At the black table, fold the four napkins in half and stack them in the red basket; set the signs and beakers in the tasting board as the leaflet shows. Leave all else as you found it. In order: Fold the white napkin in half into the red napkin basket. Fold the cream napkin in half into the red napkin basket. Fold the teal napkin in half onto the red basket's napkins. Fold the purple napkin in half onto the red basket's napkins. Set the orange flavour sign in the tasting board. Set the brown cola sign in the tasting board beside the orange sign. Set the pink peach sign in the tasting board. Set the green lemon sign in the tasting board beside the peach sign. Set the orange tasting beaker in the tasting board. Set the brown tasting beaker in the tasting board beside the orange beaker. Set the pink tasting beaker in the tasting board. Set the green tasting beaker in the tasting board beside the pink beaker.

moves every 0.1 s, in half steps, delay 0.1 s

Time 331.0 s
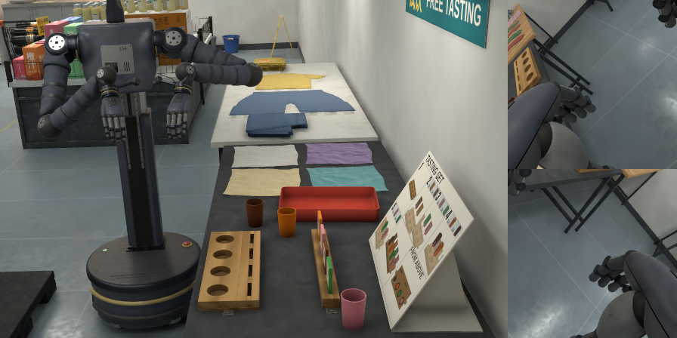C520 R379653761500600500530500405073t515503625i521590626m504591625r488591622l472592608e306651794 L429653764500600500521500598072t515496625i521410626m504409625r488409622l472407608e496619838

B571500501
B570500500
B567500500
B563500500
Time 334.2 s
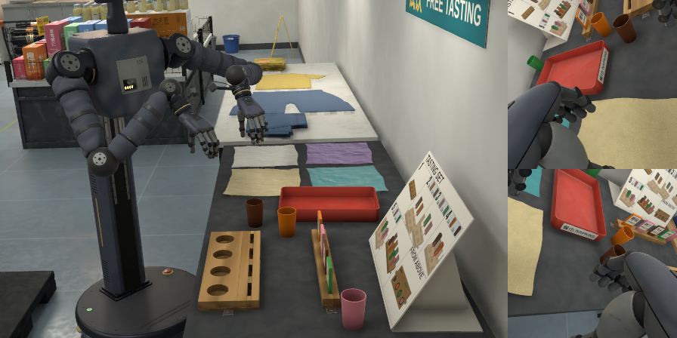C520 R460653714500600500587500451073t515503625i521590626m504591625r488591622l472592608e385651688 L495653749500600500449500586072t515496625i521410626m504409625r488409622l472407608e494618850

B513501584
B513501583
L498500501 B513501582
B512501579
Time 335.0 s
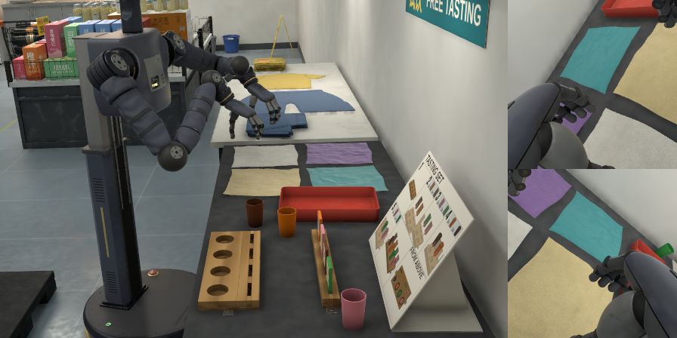C520 R491653755500600500600500497073t515503625i521590626m504591625r488591622l472592608e437651698 L506653803500600500415500553072t515496625i521410626m504409625r488409622l472407608e459618891

B509501558
R499498498 B508501552
B507501547
L500498497 B507501541
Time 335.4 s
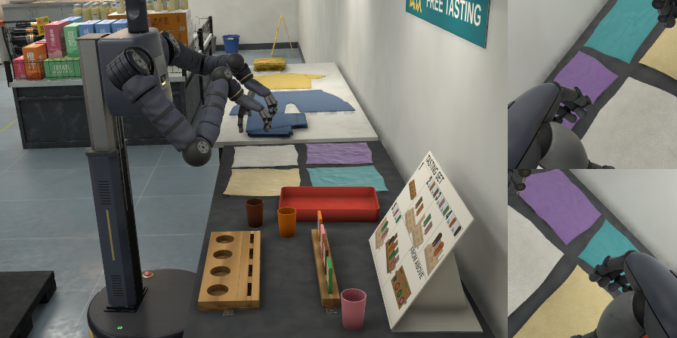C520 R497653771500600500599500513073t515503625i521590626m504591625r488591622l472592608e454651707 L504653821500600500408500539072t515496625i521410626m504409625r488409622l472407608e441618901

R499500498 B506501534
B504501527
B503501520
L499500498 B502501514
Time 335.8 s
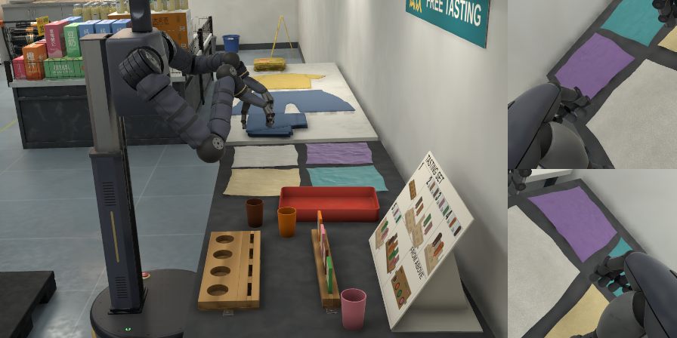C520 R500653784500600500597500525073t515503625i521590626m504591625r488591622l472592608e463651714 L500653834500600500404500527072t515496625i521410626m504409625r488409622l472407608e430618906

R500500497 L500500497 B501501507
hold
hold
hold
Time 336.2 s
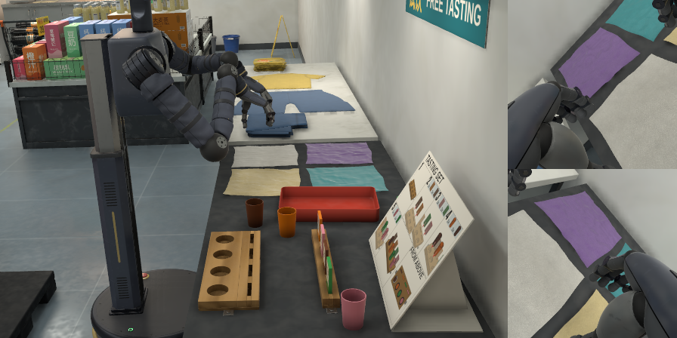C520 R500653787500600500596500527073t515503625i521590626m504591625r488591622l472592608e466651715 L499653837500600500403500524072t515496625i521410626m504409625r488409622l472407608e427619906

hold
R504506505t500504500i500495500m500494500r500494500l500491501e503496498 L502506503t500496500i500505500m500506500r500506500l500509501 B500500500
R507516509t500510500i500489500m500488500r500488500e509492493 L508516504t500490500i500511500m500512500r500512500
R512532519t500510500i500489500m500488500r500488500l500492501e517486487 L515532509t500490500i500511500m500512500r500512500l500508501
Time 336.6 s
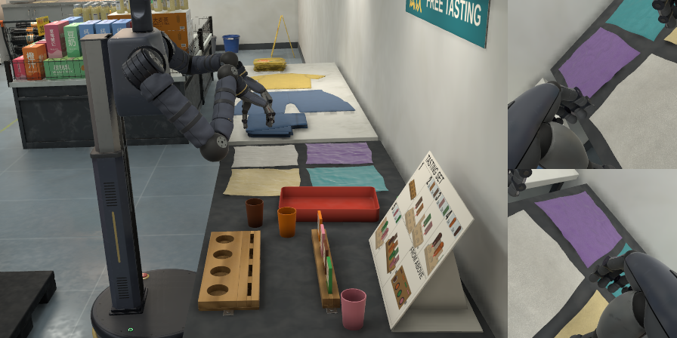C520 R501654787500600500596500527068t515505625i521587626m504588625r488588622l472587609e466651715 L500654837500600500403500524067t515494625i521413626m504412625r488412622l472413609e427619906

R517546525500502500500t500509500i500496500m500495500r500495500l500495500e519482485 L520546513500502500500t500492500i500504500m500505500r500505500l500505500
R518554527t500502500i500497500m500497500r500498500e509490493 L521554514t500498500i500503500m500503500r500503500
R517556525t500502500r500499500 L517556512500502500500t500498500r500501500
R513558520i500497500 L515558509i500503500m500502500
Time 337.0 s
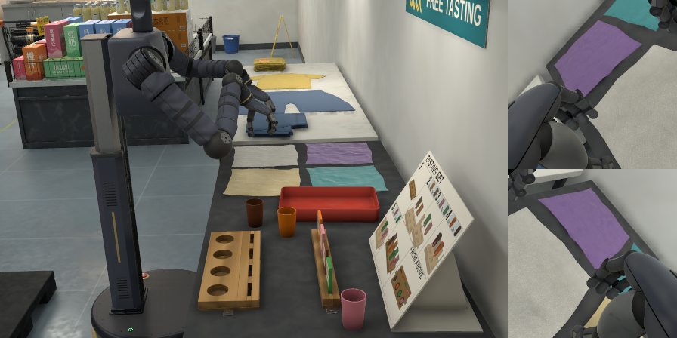C520 R504662792500600499596500527050t515514625i521580626m504579625r488579622l472580609e469648713 L503662839500600500403500525050t515486625i521420626m504421625r488421622l472420609e426621906

R509560515502502499500t500507499i500495499m500497499 L512558506i500501500
R506560511t500501500i500500499m500499500 L508560504
R502562506i500501500m500501500 L502562503
R501562502500500500500 L501564502
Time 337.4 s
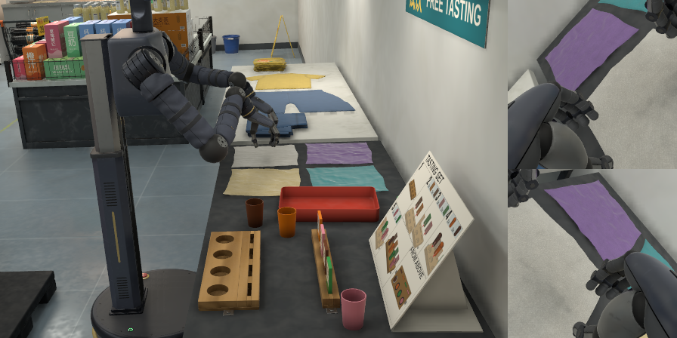C520 R506677796500600500597500526044t515518625i521576625m504577625r488579622l472580609e465652714 L506677841500600500403500526047t515485625i521423626m504423625r488421622l472420609e425625904

R500560500t500499500m500501500e484510489 L500560500
R499546498 L499546498
R499528498 L500526500
R500512500 L500512500
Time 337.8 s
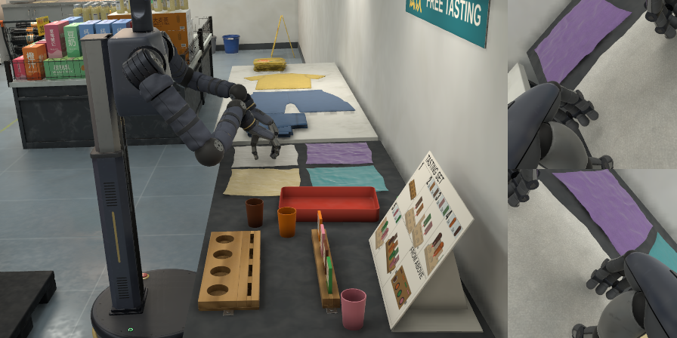C520 R506688796500600500597500526047t515516625i521577625m504578625r488578622l472580609e462654712 L506688841500600500403500526047t515485625i521423626m504423625r488421622l472420609e423630901

hold
hold
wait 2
R499504498 L500502500
R500510497 L502508499
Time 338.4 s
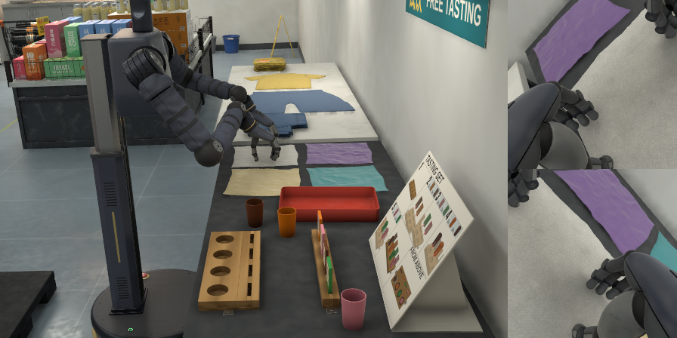C520 R506689796500600500597500526047t515516625i521577625m504578625r488578622l472580609e461654712 L506689841500600500403500526047t515485625i521423626m504423625r488421622l472420609e423631901

R500516497 L500510497
R502518499 L500508497500502500500
R502518499 L502508499
R502516499 L502508499
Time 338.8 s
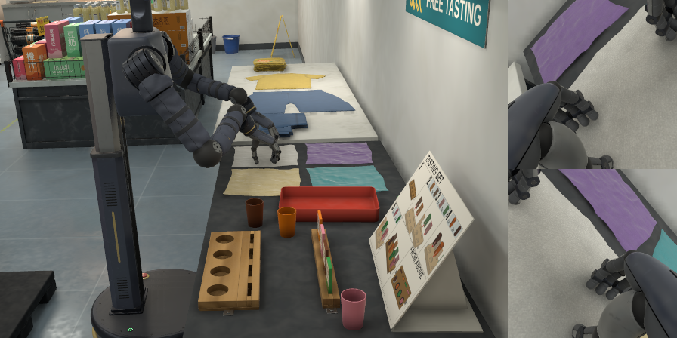C520 R506692795500600500597500526047t515516625i521577625m504578625r488578622l472580609e460655712 L506691840500600500404500526047t515485625i521423626m504423625r488421622l472420609e423632900

R500518497 L502506499
R500516497500500500500i500501500 L502506499
R500514497 L503508500
R500510497 L503508500
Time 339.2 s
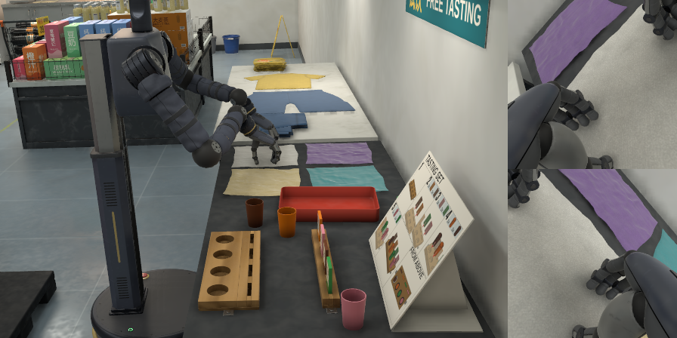C520 R507692796500600501597500526048t515515624i521577625m504577625r488578622l472580609e460655712 L506692840500600500404500526047t515485625i521423626m504423625r488421622l472420609e423632900

Rt501502500 L503508500m500499500
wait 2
R500508497i500501500 L501506502t499498499
Rm500500501 Li500498499
hold
Lt500498500i500498500
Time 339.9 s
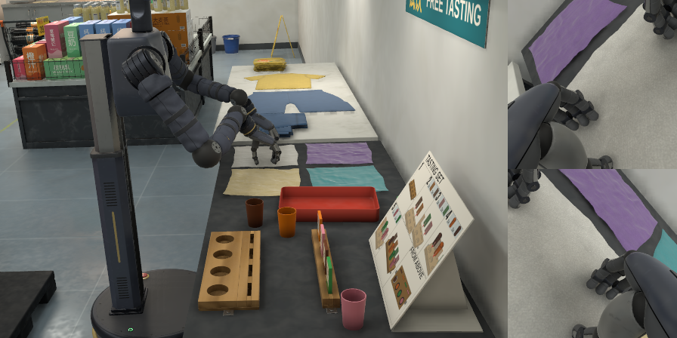C520 R507692795500600501597500526048t515515624i521578625m504578625r488578622l472580609e460655711 L507692840500600500404500526047t515485624i521423625m504423625r488421622l472420609e423633900

Rt500502500 L501504502501500502500
Li500501500
Ri500499500 Li500501500
R500510497t500506500i500495500m500495500r500495500l500494500 L500506500500500500500t500495500i500505500m500504500r500505500l500506500
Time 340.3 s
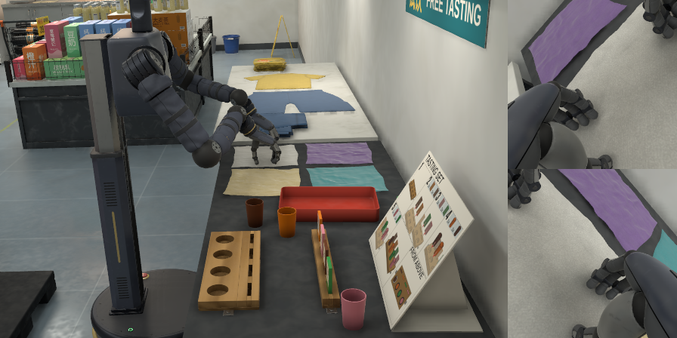C520 R507692795500600501597499526048t515515624i521578625m504578625r488578622l472580609e460655711 L507692840500600500404500527047t515484624i521422625m504423625r488421622l472420609e424633900

Rt500505500 L500508500500500497500
Ri500495500m500494500r500495500l500494500 Lm500505500r500505500l500506500
Rt500501500i500495500m500499500r500495500l500494500 Lt501500500i500504500m500504500r500505500l500506500
R502512499i500495500r500495500l500494500 L501508502i500504500m500504500r500505500l500506500
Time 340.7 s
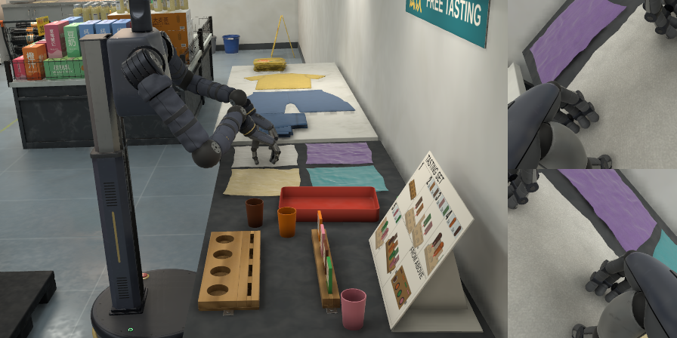C520 R506692795501600501597499526044t515516625i521572625m504576626r488573622l472573609e460655711 L506692840501600500404501527042t515483624i521426625m504427625r488427622l472427609e423633900

Ri500495500r500495500l501495500 Li500504500m500504500r500505500l500505500
Ri500495500r500495500l501495500 Li500504500m500504500r500505500l500505500
R500510497t500501500i500495500r500495500l500495500 Li500504500m500504500r500505500l500505500
Ri500495500r500495500l500496500 Li500504500m500504500r500505500l500505500
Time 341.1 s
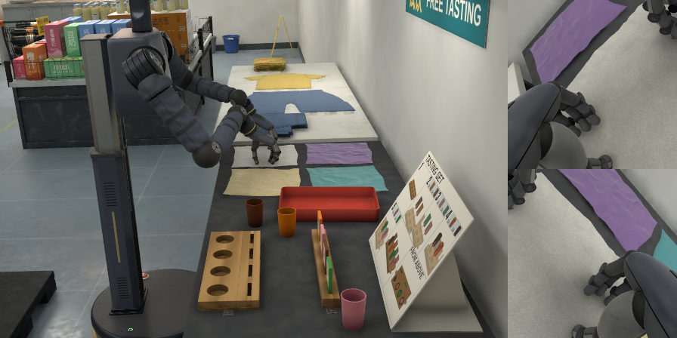C520 R507692795500600501597500526041t515515625i521566625m504576625r488566622l473566609e460655711 L507692840501600500404501527037t515484624i521432625m504432625r488434622l472434609e423633900

Ri500495500r500495500l500496500 Li500504500m500504500r500505500l500505500
Ri500494500r500495500l500496500 Li500504500m500504500r500505500l500505500
Ri500493500m500501500r500495500l500496500 Lt500499500i500505500m500504500r500505500l500505500
Rt500509499i500495498m500498499r500502500l500503500 Lt500499500i500506500m500504500r500505500l500505500
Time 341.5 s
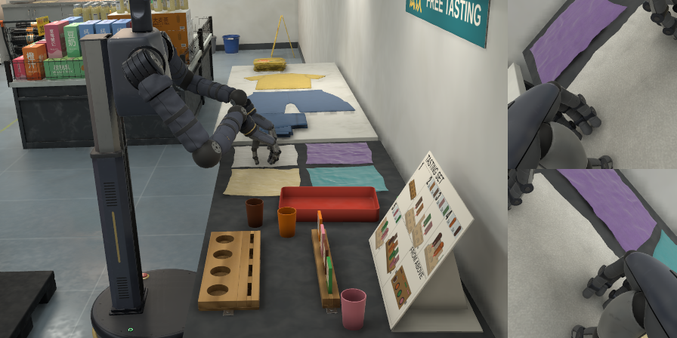C520 R507692795501600501597499526040t515515625i521562626m504576626r488560622l472560609e460655711 L507692840501600500404501527034t515485624i521434626m504437625r488440622l472440609e423633900

Rt501521496i499490496m500494498r500503500 Li500507499m500504500r500505500l501505500
R496510498498500501500t502531492i499484494m500490498r500502500l500503500 L497510502i500502499m500504500r500505500l501505500
Rt503531491i499486494m500491498 Lm500505500r500506500l500505500
Rt502521493i500490497m500493499r500497500l500497500 Lm500505500r500506500l500505500
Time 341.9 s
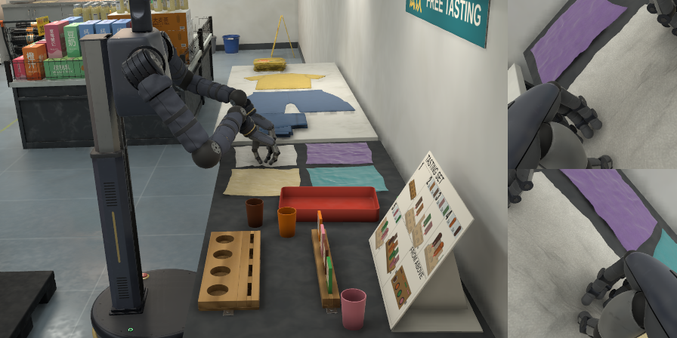C520 R506693795501600501597499526007t516537620i520550622m504569624r488562622l472563609e460655711 L507692840502600500404502527029t515484624i521438625m504442625r488446622l473447609e423633900

R500506500i500491497m500493499r500495500l500495500 Lm500505500r500506500
R499508498t502510496i499489496m500494499r500495500 Li500499500m500505500
Rt503512496i499488496m500495500r500495500l500496500 Lm500505500
Rt503513495i499487496m500496500r500496500l500496500 Lt501484498i500505499m500503498r500494499l500494500
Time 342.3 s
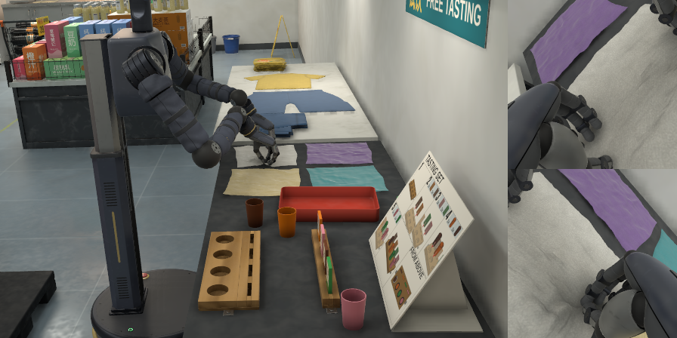C520 R507693795501600501597499526000t515543619i520550623m504561622r488557622l472559609e460655711 L507692840502600500404502527028t515485624i521437625m504446626r488453622l472451609e423633900

R499510498t503514495i499486495m500496500r500497500l500496500 Lt502472495i499511497m500505497r500494500
Rt503516494i498486495m500496500r500496500l501496500 Lt503466490i499516495m500508496r500496500l500496500
R497512502i497485494m500496500r500496500l501496500 L501508502t503470490m500507497r500501500l500501500
Rt505517493i498484493r500496500 Lt501485494i500509497m500507498r500504500l500504500
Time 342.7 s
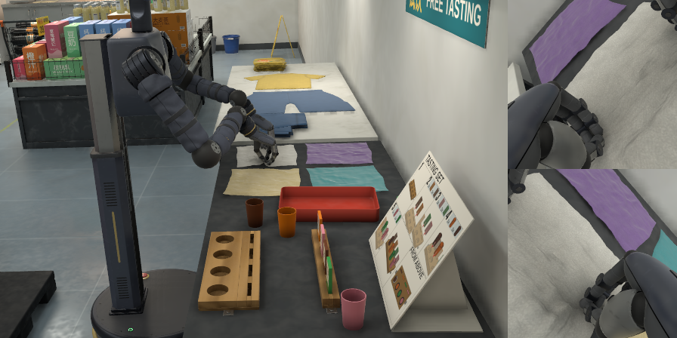C520 R507692796501600501597499526000t512543620i519548625m504556623r488552622l472554609e460655711 L507693840501600500404501527000t517457619i520448622m504453623r488448622l472446609e423633900

R502500499500500500500t506519492i500484492m500497499r500496499l500496500 L501500502t501488496i500509497m501506499r500504500l500504500
Rt506520491m500496499 Lt501487495i500510497m501506499r500504500l500504500
L500502500t502486494i499512496
Rr500499500 Lt502485494m500505498
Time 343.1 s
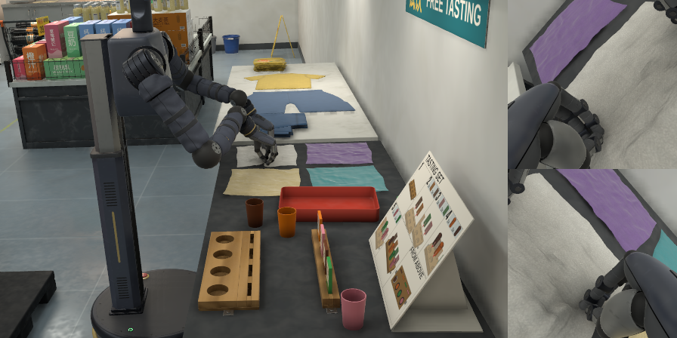C520 R507692795501600501597499526000t511546620i520544623m504555623r487548622l472549609e460655711 L507693840501600500404501527000t516457620i521449623m505457623r488452622l472450609e423633900

Rt507516493r501496498 Lt502484493i499512495
Rt507516493 Lt499504504i500500502m499496502
Lm500496502
Lt499502503i499502501
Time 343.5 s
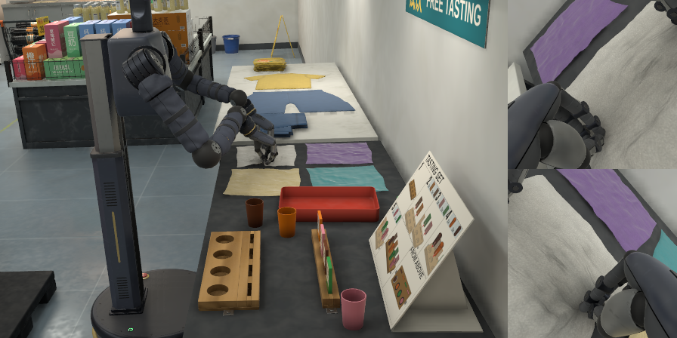C520 R507692796501600501597499526000t511547620i520543623m504555624r488545620l472549609e460655711 L507692840502600500404502527000t516460623i521450625m504456624r488453622l472451609e423633900

Lt499497501i500503500
Lt499496500
R501502502 Lt500495500
Lt500493499
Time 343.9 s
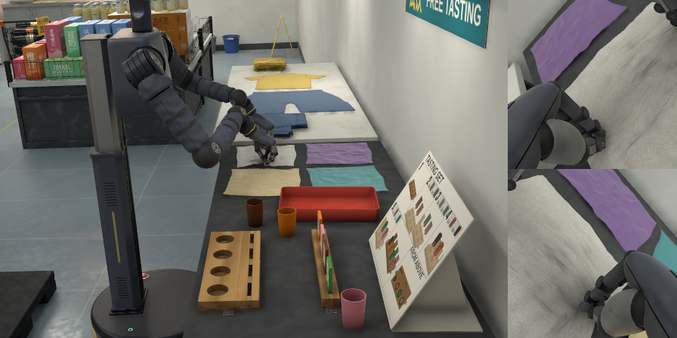C520 R507692795501600501597499526000t511547620i520543623m504555624r488545620l472549609e460655711 L507692840502600500404501527000t515460625i521451625m504454625r488453622l472451609e423633900

Lt500493499
Lt500491497i499505498m500501499
Lt502481492i499511495m500505497
Lt503470486i498517493m501508496
Lt504468484i497517492
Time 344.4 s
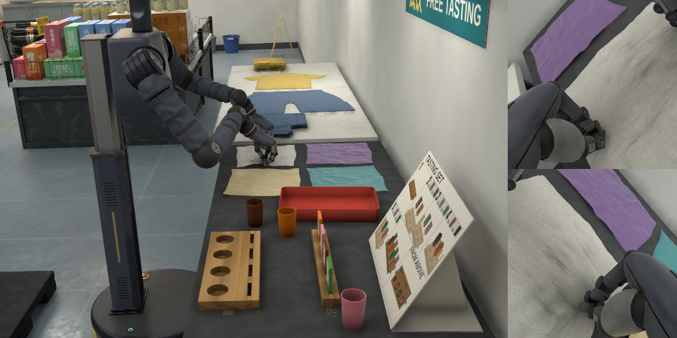C520 R507692796501600501597498526000t511547620i520543623m504555624r488545620l472549609e460655711 L507692840501600500404501527000t515460625i521451625m504454625r488453622l472451609e423633900

Lm501506496
hold
Li497516492
hold
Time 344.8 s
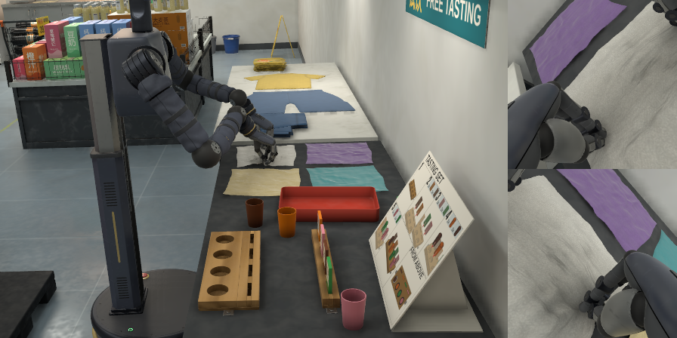C520 R507692796501600501597498526000t511547620i520543623m504555624r488545620l472549609e460655711 L506692840501600500404501527000t516458625i523452625m507455624r488453622l472451609e423633900

hold
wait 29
R502498499 L503504500
R502494499 L503498500
R502488499 L503492498
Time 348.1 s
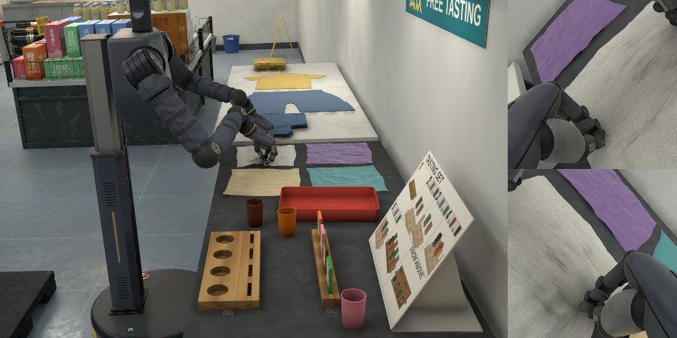C520 R507692796501600501597499526000t511547620i520543623m504555624r488545620l472549609e460655711 L506692840501600500404501527000t516458625i521450625m507455624r488453622l472451609e423633900

R500484500 L502484499
R499482498i499491495 L500480500
R499480498 L498480501
R500482500 L500480500t500487495i500507497m497498499r500496500l500498500
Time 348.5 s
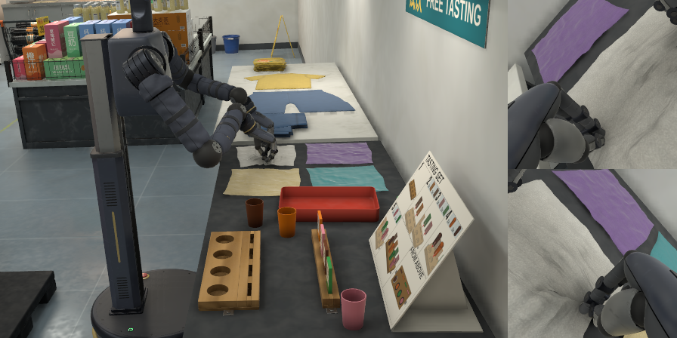C520 R507689795501600501597499526000t511549619i520541622m504555624r488544620l472549609e460655711 L507690840501600500404501527000t516457624i521450626m507454624r488453622l472451609e423632900

R500484500497500500500 L500482500t500491496i500504498m497497500l500496500
R500486500 L499486498t499494497i500503498m497497500
R499490498 L499490498t499498499i499502499m499498501
R499494498 L500494500500498500500m499498501
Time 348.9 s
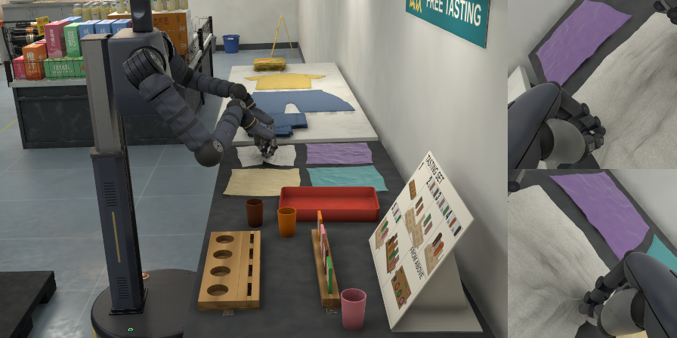C520 R507686795501600500597499526000t511549619i520540622m504555624r488544620l472549609e461654712 L507686840501600500404501527000t515456624i522448626m504451624r488450622l472448609e423630901

Lt500498499
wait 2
Li500502499
Lt500502500i500498501m500497501r500496501l499496501
Lt500519502i502482503m500483503r499484502l497484503
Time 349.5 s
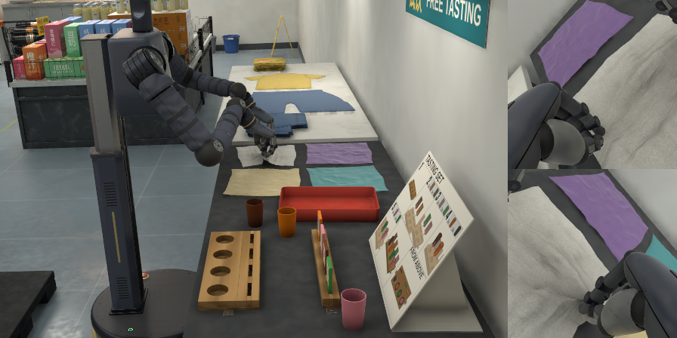C520 R507685795501600500597499526000t511549619i520540622m504555624r488544620l472549609e462654712 L507685840501600500403501526000t514457623i521448626m503450625r488449622l472447609e423630901

Lt500534502i503462502m500465502r499465501l498468501
Lt500538500i500463499m501464500r500465499l500470499
Lt500527498i498477497m501478498l502477496
Lt500513498i498491497m501489497r501489498l502488496
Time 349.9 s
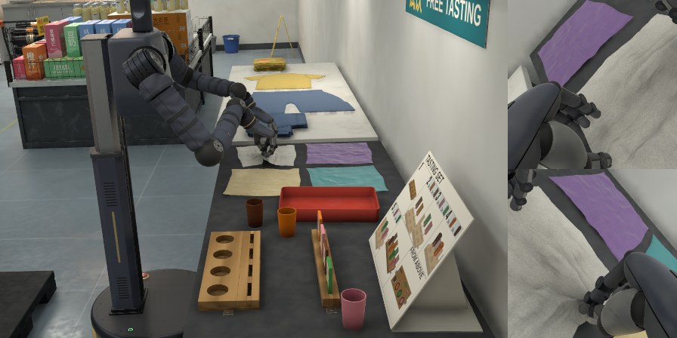C520 R507685795501600500597499526000t511549619i520540622m504555624r488544620l472549609e461654712 L507685840501600500403501526057t514488626i524414629m503418628r487418623l470418611e423630901

R500500500 Li499498498r500495499l502493497
hold
L500502500m500499500r500499500l500497499
Lt501499500
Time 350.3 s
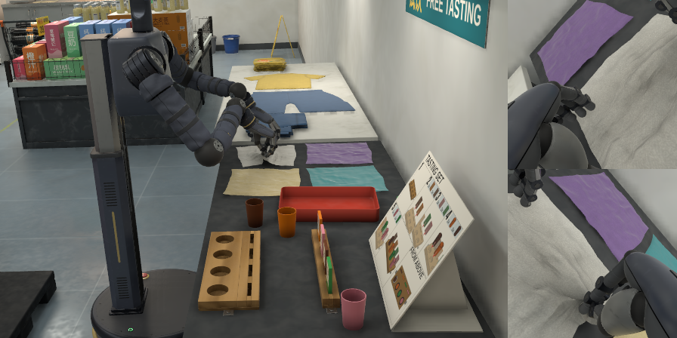C520 R507685795501600500597499526000t511549619i520540622m504555624r488544620l472549609e461654712 L507685840501600500403501526079t514500624i521406625m504407625r487407621l473408608e423630901

L499504498
hold
L500504500
L502504499
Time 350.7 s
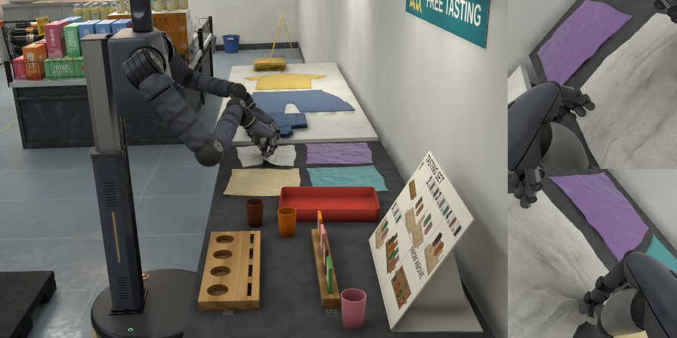C520 R507685795501600500597499526000t511549619i520540622m504555624r488544620l472549609e461654712 L507686840501600500403501526078t515499624i521406625m504407625r487406622l472405607e423631901

hold
L500502500
L500504500
hold
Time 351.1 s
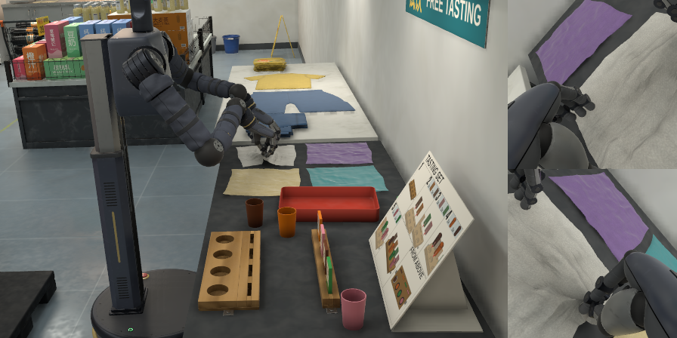C520 R507685795501600500597499526000t511549619i520540622m504555624r488544620l472549609e462654712 L507687840501600500403501526078t515499624i521406625m504407625r487406622l472405607e423631901

L499504498
hold
L499502498
L500502500
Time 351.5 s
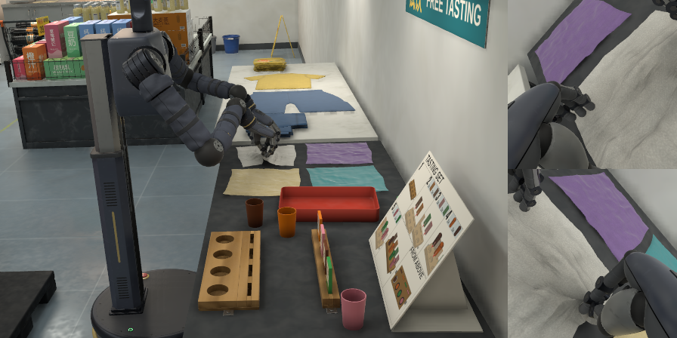C520 R507685795501600500597499526000t511549619i520540622m504555624r488544620l472549609e462654712 L507688840501600500403501526078t515499624i521406625m504407625r487406622l472405607e423631901

L500504500500502500500
L500504500
hold
L499502498
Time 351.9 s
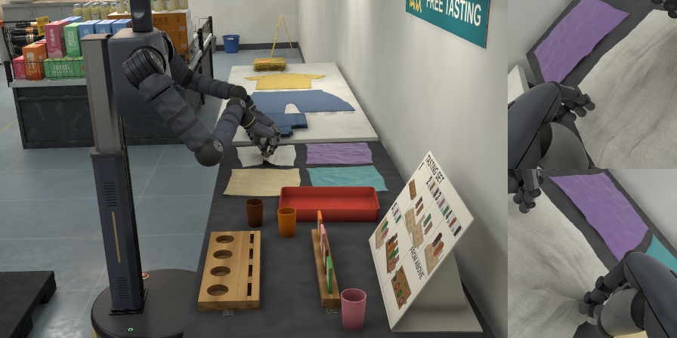C520 R507685795501600500597499526000t511549619i520540622m504555624r488544620l472549609e461654712 L507688840501600500404501527078t515499624i521406625m504407625r487406622l472405607e423631901

L499504498
hold
hold
hold
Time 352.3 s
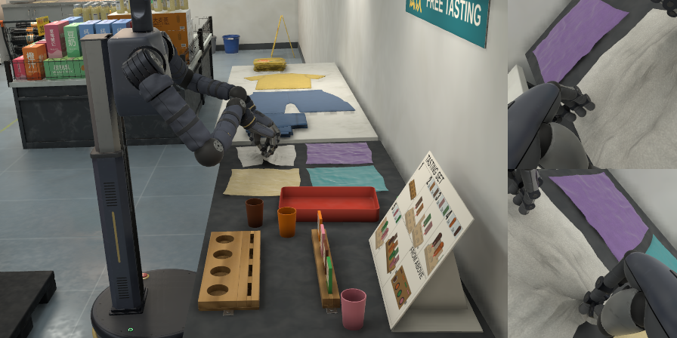C520 R507685795501600500597499526000t511549619i520540622m504555624r488544620l472549609e461654712 L507689840501600500404501527078t515499624i521406625m504407625r487406622l472405607e423632900

L500504500
L502508499
L502510499
L501510502500498500500
L500508500
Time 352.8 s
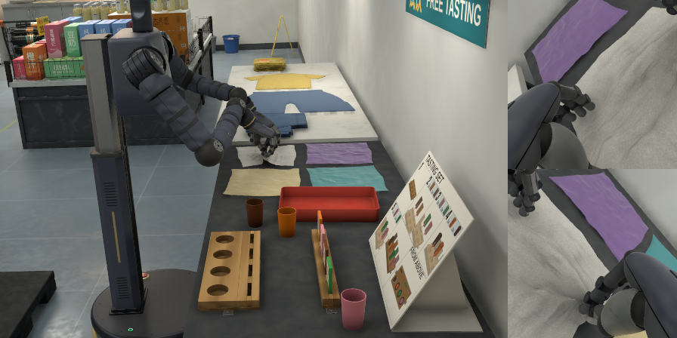C520 R507685795501600500597499526000t511549619i520540622m504555624r488544620l472549609e461654712 L507690839501600500404501527078t515499624i521406625m504407625r487406622l472405607e423632900

L500508500
L500506500
L500504500
hold
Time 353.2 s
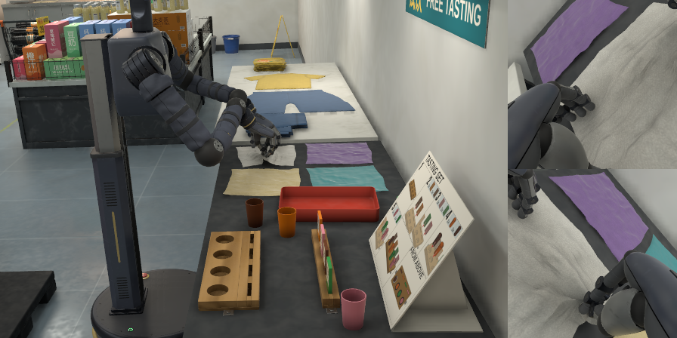C520 R507685795501600500597499526000t511549619i520540622m504555624r488544620l472549609e461654712 L507692840501600500403501526078t515499624i521406625m504407625r487406622l472405607e423633899

L499504498
L499504498
L500504500
L500506500
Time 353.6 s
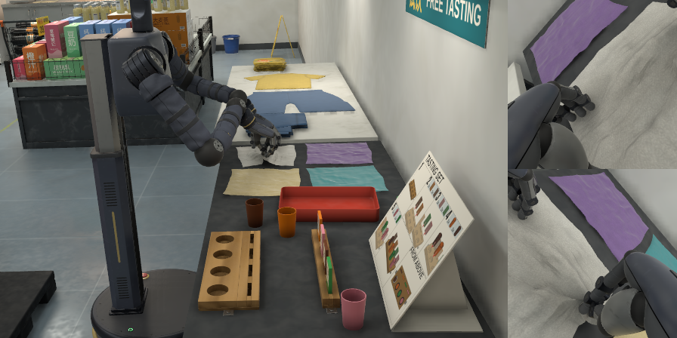C520 R507685795501600500597499526000t511549619i520540622m504555624r488544620l472549609e461654712 L507692840501600500403501526078t515500624i521406625m504407625r487406622l472405607e423633899

L500506500500500500500t500500501
hold
hold
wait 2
Lt500496500i500506500m500505500r500505500l500504502
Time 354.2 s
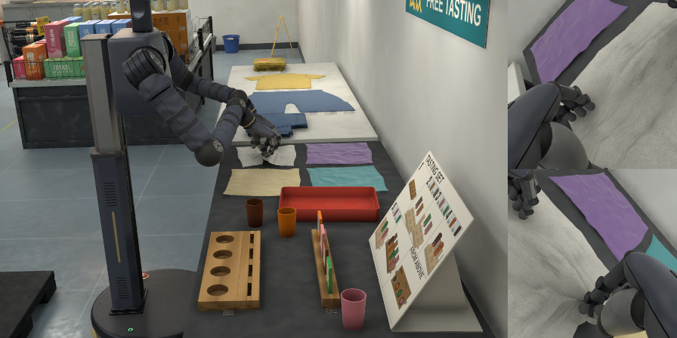C520 R507685795501600500597499526000t511549619i520540622m504555624r488544620l472549609e461654712 L507692840501600500403501526079t515500625i521406625m504407625r487406622l472405607e423634899

L498508501
Li500506500m500505500r500505500l500504501
Lt500495500i500506500m500505500r500505500l500507501
Lt501494500i500506500m500505500r500505500
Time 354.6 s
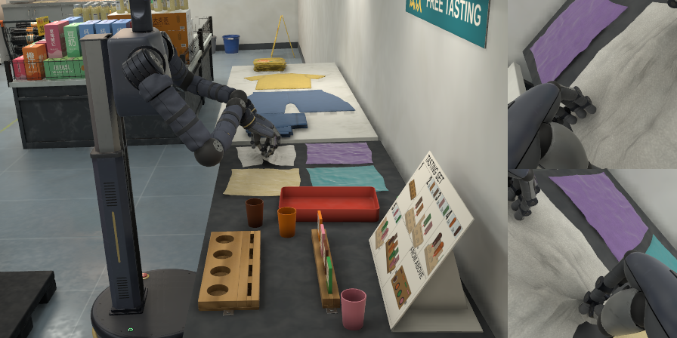C520 R507685795501600500597499526000t511549619i520540622m504555624r488544620l472549609e461654712 L507692839501600500403501526074t514500624i521413625m504409625r487412622l472411609e423634899

Li500506500m500505500r500505500l500506500
Lt501493500i500506500r500505500l500504500
L498508501t501497500m500505500r500505500l500504500
Li500505500m500505500r500505500l500505500
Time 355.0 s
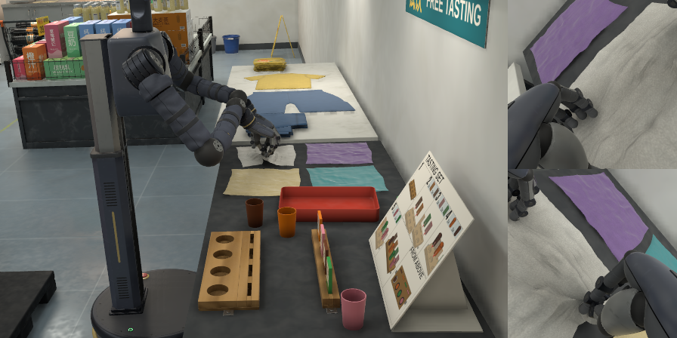C520 R507685795501600500597499526000t511549619i520540622m504555624r488544620l472549609e461654712 L507692840502600500403501526068t515499624i521420625m504412625r487418622l472418609e423634899

Li500505500m500505500r500505500
Lm500505500r500505500l500504500
Li500505500m500505500r500505500l500505500
Lm500505500r500505500
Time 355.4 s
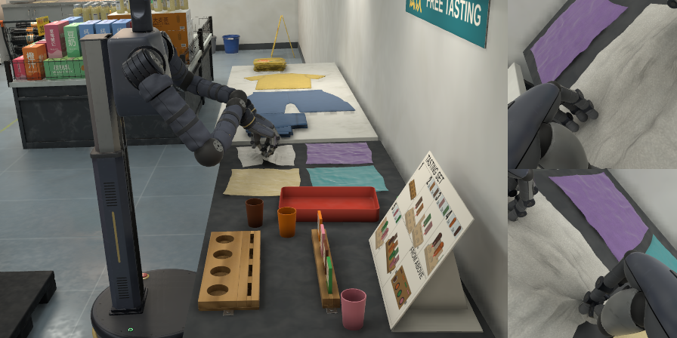C520 R507685795501600500597499526000t511549619i520540622m504555624r488544620l472549609e461654712 L507692839502600500403502526066t515499624i521422625m504416625r487425622l472424609e423634899

Li500505500m500505500r500505500l500505500
Lm500505500r500505500l500505500
Li500505500m500505500r500505500l500505500
Li500505500m500505500r500505500l500505500
